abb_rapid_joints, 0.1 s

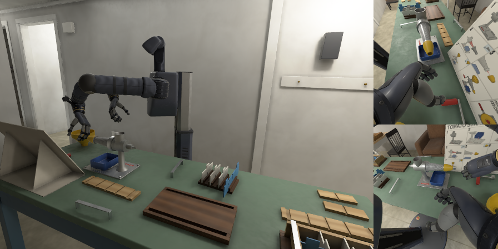R joints 79 41 -86 128 -80 53 -136, 282 14 216, -67 21 -71, 53 81 -26, 66, tips 15 6 124, 21 88 126, 4 88 125, -12 88 122, -27 88 110. L joints 96 13 -114 81 -84 102 48, 535 153 136, 42 31 -85, 85 -47 24, 57, tips 15 -11 125, 21 -83 126, 4 -83 126, -12 -83 122, -28 -85 109. Torso joints 708. Base. Camera 128 1277 487, -20 -95 -25, -98 20 3
T_ROB_R: MoveAbsJ [78.9,41.3,-85.7,128.5,-79.9,52.9,-136.2], vmax, fine, tool0;
T_ROB_R: g_MoveTo 66.2;
T_ROB_R: Set_thumb [15.2,6.4,124.1];
T_ROB_R: Set_index [20.8,87.6,125.7];
T_ROB_R: Set_middle [3.6,87.6,125.4];
T_ROB_R: Set_ring [-12.3,87.6,121.6];
T_ROB_R: Set_little [-26.7,88.0,109.5];
T_ROB_L: MoveAbsJ [95.5,13.2,-114.2,80.6,-84.5,102.4,48.4], vmax, fine, tool0;
T_ROB_L: g_MoveTo 56.7;
T_ROB_L: Set_thumb [15.3,-10.9,124.5];
T_ROB_L: Set_index [20.6,-82.6,125.8];
T_ROB_L: Set_middle [3.7,-82.6,125.7];
T_ROB_L: Set_ring [-12.2,-82.7,121.8];
T_ROB_L: Set_little [-27.8,-84.8,109.4];
Set_torso [708.1];
Set_base [0.0,0.0,0.0];

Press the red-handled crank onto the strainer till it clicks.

T_ROB_R: g_MoveTo 66.5;
T_ROB_R: Set_thumb [14.5,6.2,124.1];
T_ROB_R: Set_index [20.8,87.8,125.8];
T_ROB_R: Set_middle [3.6,87.4,125.4];
T_ROB_R: Set_ring [-12.3,88.2,121.6];
T_ROB_R: Set_little [-27.3,90.3,108.6];
T_ROB_L: MoveAbsJ [95.4,12.9,-114.9,79.6,-87.0,101.5,38.4], vmax, fine, tool0;
T_ROB_L: g_MoveTo 57.3;
T_ROB_L: Set_thumb [15.5,-10.4,124.6];
T_ROB_L: Set_index [20.6,-82.8,125.8];
T_ROB_L: Set_ring [-12.1,-83.3,121.8];
T_ROB_L: Set_little [-27.7,-84.8,109.4];
Set_base [0.1,0.0,0.0];
